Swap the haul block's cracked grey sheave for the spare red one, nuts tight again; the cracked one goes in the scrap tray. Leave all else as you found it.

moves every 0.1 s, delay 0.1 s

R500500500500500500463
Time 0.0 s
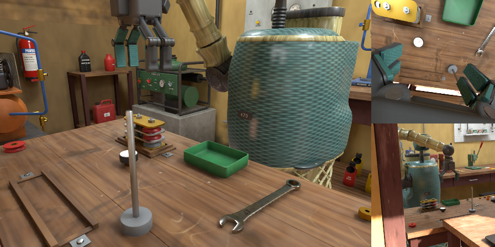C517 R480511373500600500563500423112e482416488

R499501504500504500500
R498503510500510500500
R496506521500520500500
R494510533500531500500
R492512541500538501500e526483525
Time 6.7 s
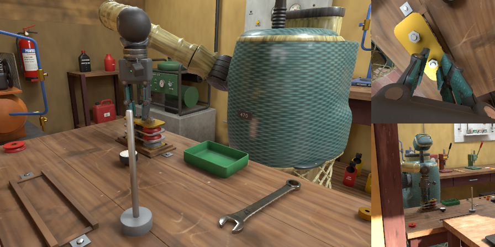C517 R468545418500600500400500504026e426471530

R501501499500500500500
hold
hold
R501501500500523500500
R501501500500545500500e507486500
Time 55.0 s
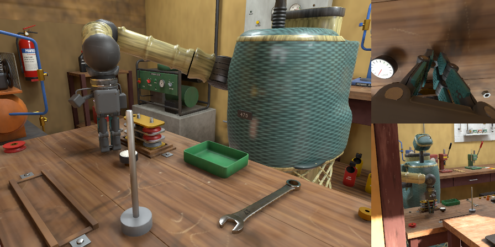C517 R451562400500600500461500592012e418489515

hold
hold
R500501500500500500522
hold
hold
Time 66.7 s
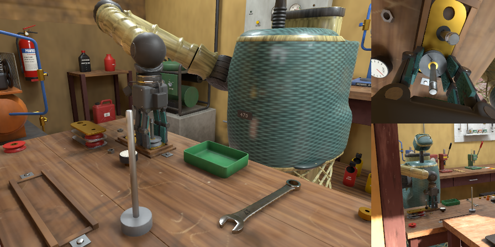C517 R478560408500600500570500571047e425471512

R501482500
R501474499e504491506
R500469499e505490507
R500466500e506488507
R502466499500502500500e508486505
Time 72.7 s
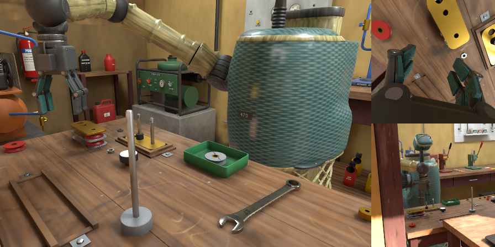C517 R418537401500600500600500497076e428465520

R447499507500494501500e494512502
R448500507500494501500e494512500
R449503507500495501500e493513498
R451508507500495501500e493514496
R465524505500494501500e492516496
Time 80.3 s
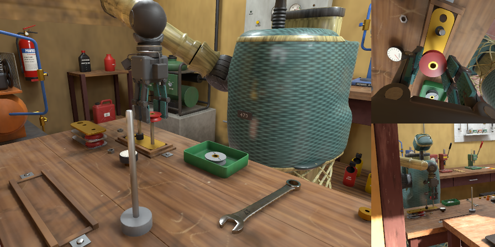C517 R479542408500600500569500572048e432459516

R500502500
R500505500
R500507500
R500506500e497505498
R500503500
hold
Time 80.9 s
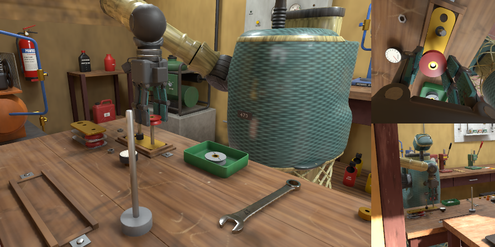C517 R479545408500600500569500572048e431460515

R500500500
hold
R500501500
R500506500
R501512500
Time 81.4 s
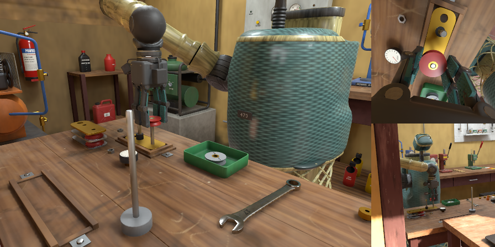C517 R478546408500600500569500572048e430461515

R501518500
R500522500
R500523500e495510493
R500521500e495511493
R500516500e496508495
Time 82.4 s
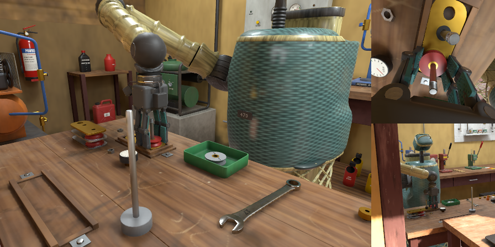C517 R478560408500600500569500572048e428466511

hold
hold
R500498500
R500490500
R500479499
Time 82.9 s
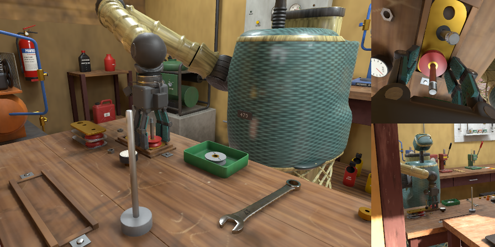C517 R478560408500600500569500572064e428466511

R501464499e507487509
R498454500501500500512e508486513
R488456503e506490518
R476466506500500500500e502497523
R461481510e497506527
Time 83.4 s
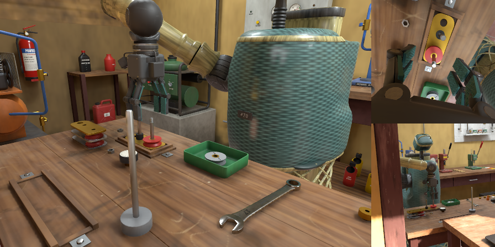C517 R475540409500600500569500572075e431460517

R451495512e493514528
R447501513e492517527
R447501513e494516525
R447500513e495515523
R449503513e495515519
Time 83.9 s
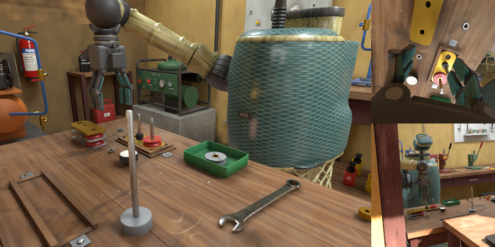C517 R448537415501600500569500572076e428467533

R456515511e494516514
R465526508e494517509
R481527504e495514503
R494523502e496509500
R501513500e498503499
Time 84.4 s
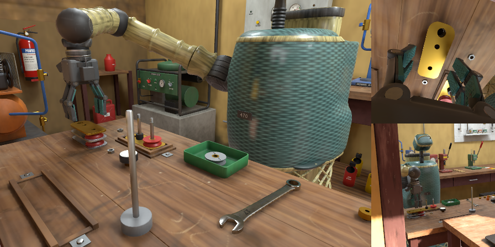C517 R430547420501600500569500572076e425476540

Re499501499
hold
hold
R500507500
R500516500
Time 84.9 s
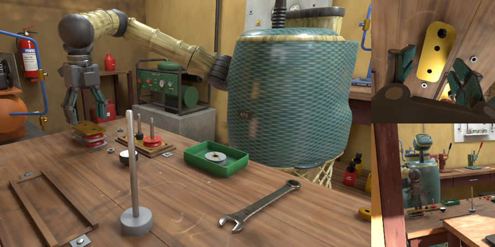C517 R430549420500600500569500572076e424476539

R500527500
R501533500e494513496
R501527500e495512497
R500517500e497507498
R501507500e499503499
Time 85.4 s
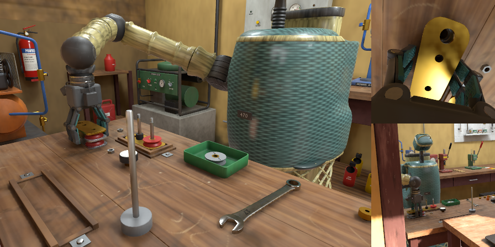C517 R430563420500600500569500572076e422481538

hold
hold
R500499500500500500470
hold
hold
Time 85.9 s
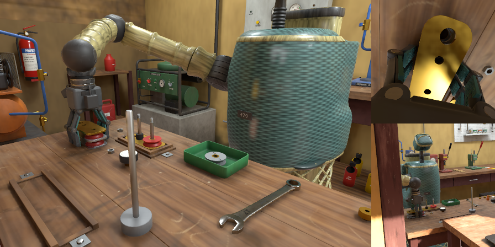C517 R430564420500600500569500572071e422482538

R500500500
hold
hold
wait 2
R500491500
R500480500
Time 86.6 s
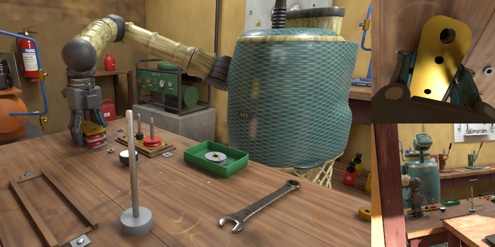C517 R430564420500600500569500572057e422481538

R501469499
R502461499e505489503
R508459498
R515461497
R526467495
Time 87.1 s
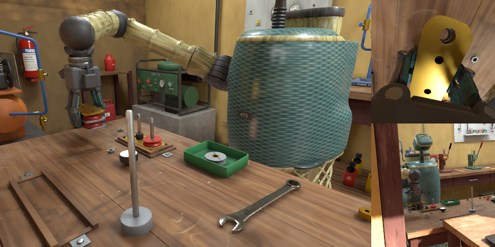C517 R431548420500600500569500572057e424476539

R533475495
R539487494e504488489
R544495493e503490485
R546499492e504489483
R546499492e505488482
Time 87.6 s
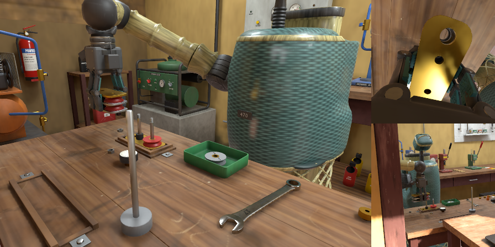C517 R452537417499600500569500572057e428466533

R542499493
R536500494
R527505496
R519508497
R510506498
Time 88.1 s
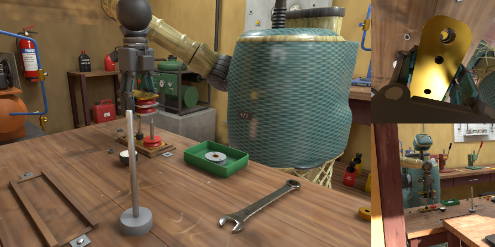C517 R471539414499600500569500572057e431461525

hold
hold
R500499501
hold
hold
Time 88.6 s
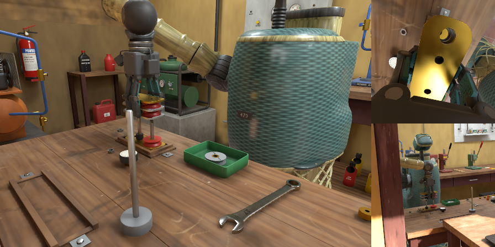C517 R473540413500600500569500572057e431461524

R501501499
R501504499
R500505500e497505498
R500504500
hold
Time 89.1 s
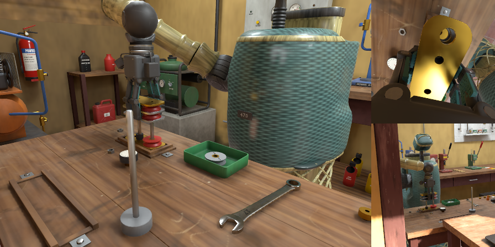C517 R473542413500600500569500572057e430462524

hold
hold
hold
R500502501
R500504501
R500505500
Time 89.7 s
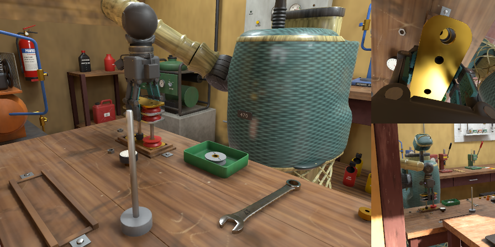C517 R473543413500600500569500572057e430462523

R501505500
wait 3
R501501501
hold
R500501501
R499501500
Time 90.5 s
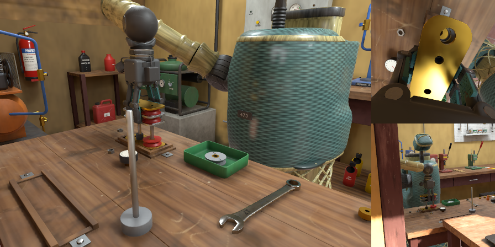C517 R473545414500600500569500572057e429463524

hold
R499501499
R500501498
R501501498
R502501499
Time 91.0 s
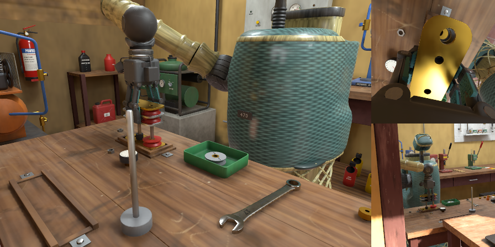C517 R473545413500600500569500572057e429463523

hold
R502498501
R501498501
R500498501
R500499501
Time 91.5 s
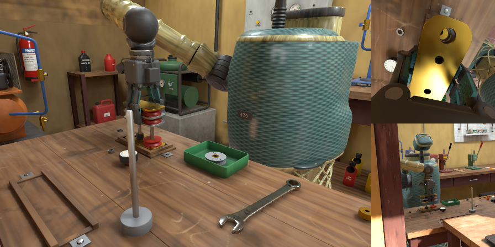C517 R473545414500600500569500572057e430463523

R500500500
R500500499
hold
hold
hold
R500502500
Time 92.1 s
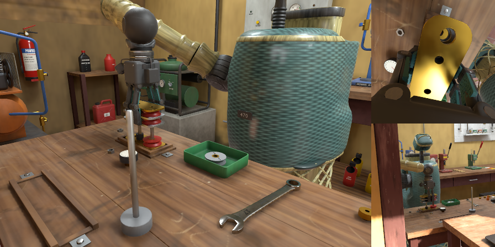C517 R473546413500600500569500572057e429463523

R500505500
R501504500
hold
hold
hold
R500503500
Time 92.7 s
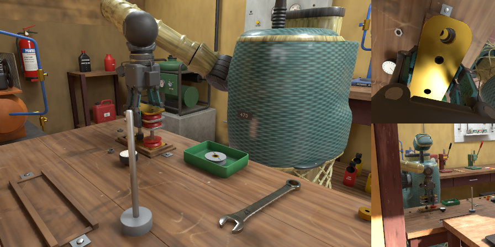C517 R473547413500600500569500572057e429463523

R500507500e497505498
R500508500e497506497
R500506500
hold
hold
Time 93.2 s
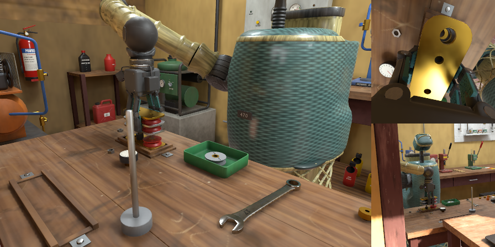C517 R473551413500600500569500572057e428465522

hold
R500502500
R501504500
R501503499
hold
hold
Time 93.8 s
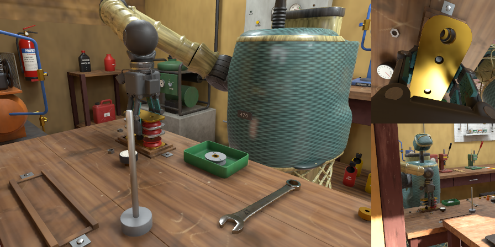C517 R473553413500600500569500572057e428465521

hold
R500503500
R500508500
R500509500
R501506500
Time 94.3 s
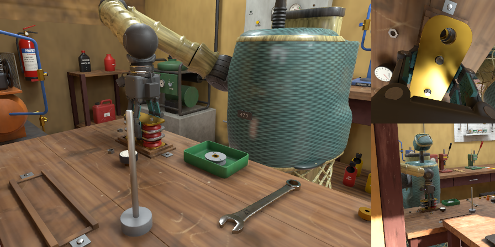C517 R473555413500600500569500572057e427466521

R501502500
hold
R500500500
hold
R500501500500500500514
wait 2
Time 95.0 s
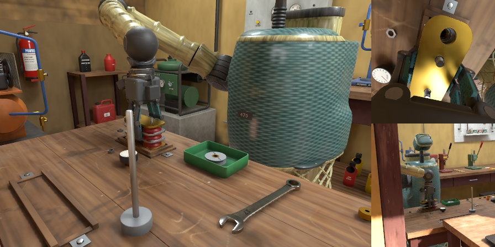C517 R473557413500600500569500572062e427466520

hold
R501498500
R500490500e501499502
R500479500500499500500e503495505
R498464499500493500500e506491508
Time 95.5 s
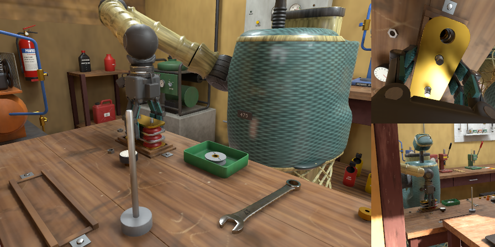C517 R473554413500600500569500572071e427466521

R494455496500485500467e505492508
R479464487500474500500e499502501
R464481478501466500500e493513491
R457499473501463500500e489521485
R459514475500462500500e487525484
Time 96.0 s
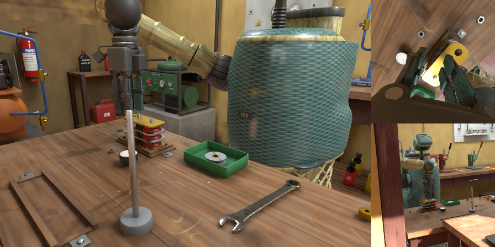C517 R462537407500600500532500595039e427466522

R473532484500462501500e486529487
R488546492500464501500e486531491
R497542497500472500500
R500528500499481500500
R501513501499490501500
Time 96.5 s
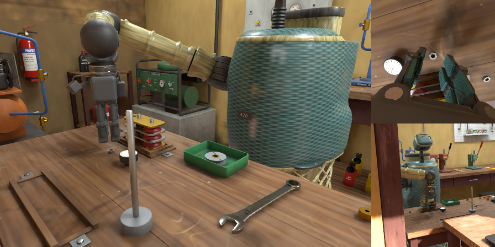C517 R452555401500600501472499596038e421480516

hold
hold
hold
R500507499500498500492
R499514499500497500500
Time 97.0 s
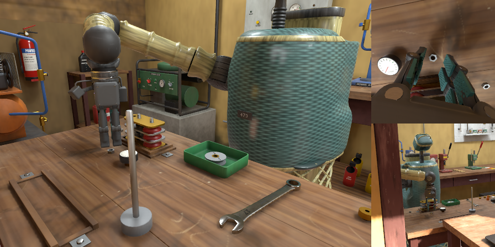C517 R452557401499600500466500594038e420482516

R499516499500498500500e496510498
R500513500500498500500
R500507500
hold
hold
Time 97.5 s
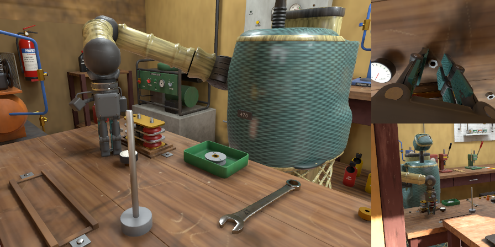C517 R451563401500600500462500593030e419486515

R501500500500500500470
hold
hold
hold
hold
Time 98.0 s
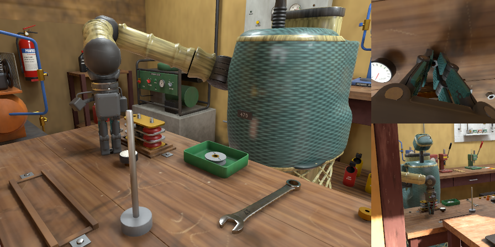C517 R452563401500600500462500593012e419486515

hold
R500490500500495500500
R500479500500489500500
R501463499500480500500e503491504
R501451499500473500500e504490504
R505447501501470500500e505487504
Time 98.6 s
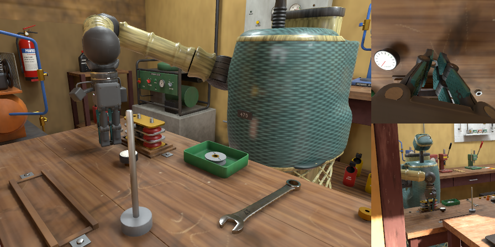C517 R452555400500600500447500585012e420483516

R513451504501470500500
R529468509500470500500
R544486514500469500500e502496500
R551497517501469500500e500500497
R550501516501471499500e500500494
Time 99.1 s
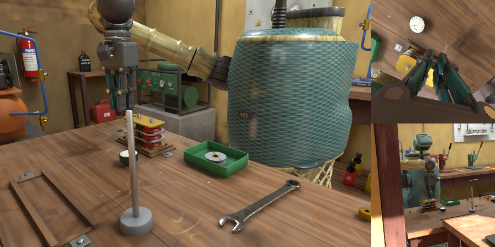C517 R466534405499600499407499536012e422477517

R537507511501478499500e498503495
R521511506501485499500
R508509502500492499500
R502503501500498499500
hold
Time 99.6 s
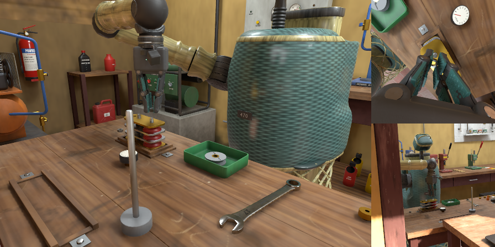C517 R479537410500600500400500506012e422478515

hold
R499505496
R498509494
R498511495
R499510497
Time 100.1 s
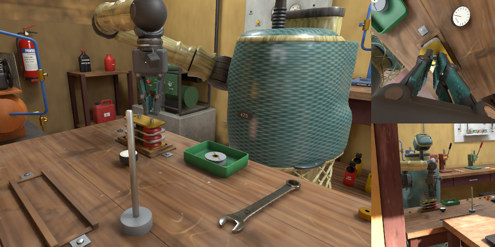C517 R479540408500600500400500507012e421479514

R500509499
R500507500
R500504500
hold
hold
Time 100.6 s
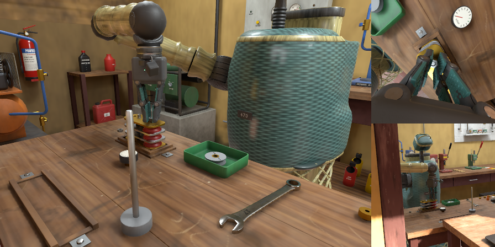C517 R479543408500600500400500507012e421480514

R500501500500522500500e502496500
R500501500500544500500
R500501500500552500500e507484502
R500501500500552500500
R500501500500552500500e508483501
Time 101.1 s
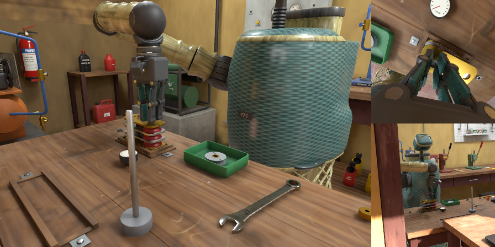C517 R479543408500600500423500564012e423476514

R500501500500552500500
R500501500500552500500e509482501
R500501500500552501500
R500501500500553500500e511480501
R500501500500554500500
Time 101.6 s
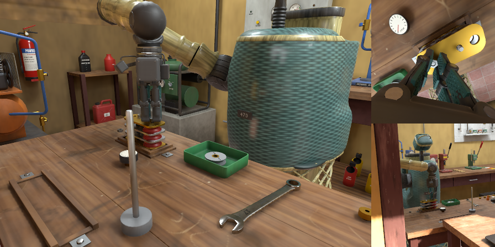C517 R479543408500600500511500599012e428465515

R500501500500554501500e514478499
R500501499500554501500
R500501499500555500500e516477499
R500501499500555500500
R500501499500555500500e519475498
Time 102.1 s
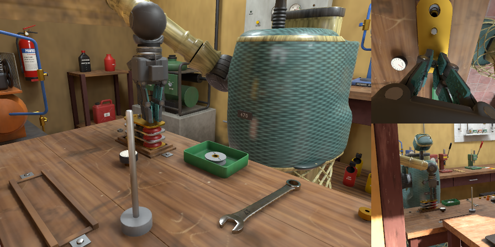C517 R479543408500600500591500542012e435453516

R500501499500555500500
R500500499500554500500e522474496
R500500500500554500500
R500500500500555500500e527472494
R500500500500555500500
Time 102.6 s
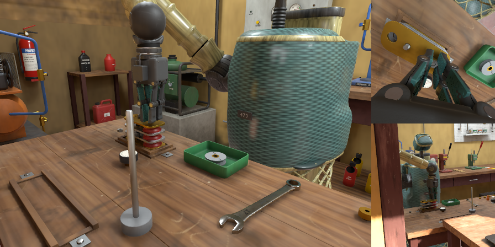C517 R479544408500600500576500435012e450436513

R500500499500554500500e532471492
R501500499500554500500e534472490
R500500499500554501500e538472488
R500500500500554500500
R500500500500555500500e544472485
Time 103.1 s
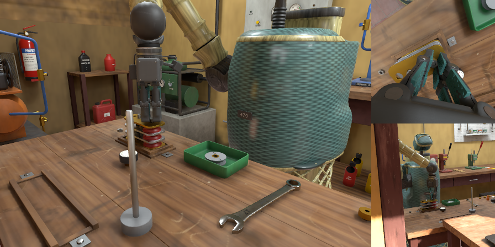C517 R479544408500600500493500400012e465423509

R500499500500555501500e547474482
R501499499500554501500
R501499499500554500500e550479479
R500499500500543500500
R500499500500524500514
